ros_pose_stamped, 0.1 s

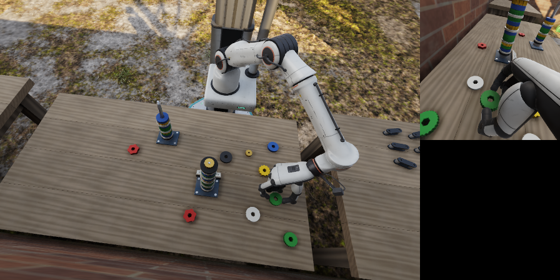R 709 248 49, 42 -5 -91, -12 -99 0, 27, tips 23 33 157, 23 100 159, 9 62 92, -14 58 82, -30 59 74. Base. Camera 922 -24 853, -49 -2 -87, -11 99 4
pose: {position: {x: 0.7089, y: 0.2479, z: 0.0493}, orientation: {x: 0.974, y: -0.061, z: 0.218, w: 0.012}}
gripper: {position: 0.0266}
thumb: {thumb_x: 0.0231, thumb_y: 0.0333, thumb_z: 0.1570}
index: {index_x: 0.0233, index_y: 0.1004, index_z: 0.1588}
middle: {middle_x: 0.0090, middle_y: 0.0619, middle_z: 0.0920}
ring: {ring_x: -0.0142, ring_y: 0.0585, ring_z: 0.0818}
little: {little_x: -0.0305, little_y: 0.0587, little_z: 0.0737}
base: {forward: 0.0000, left: 0.0000, turn_left: 0.000}

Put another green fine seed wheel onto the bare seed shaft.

pose: {position: {x: 0.6898, y: 0.2079, z: 0.0802}, orientation: {x: 0.973, y: -0.082, z: 0.217, w: 0.018}}
gripper: {position: 0.0119}
thumb: {thumb_x: 0.0234, thumb_y: 0.0410, thumb_z: 0.1554}
index: {index_x: 0.0244, index_y: 0.0931, index_z: 0.1572}
middle: {middle_x: 0.0090, middle_y: 0.0629, middle_z: 0.0890}
ring: {ring_x: -0.0142, ring_y: 0.0605, ring_z: 0.0798}
little: {little_x: -0.0303, little_y: 0.0590, little_z: 0.0726}
base: {forward: 0.0000, left: 0.0001, turn_left: 0.000}
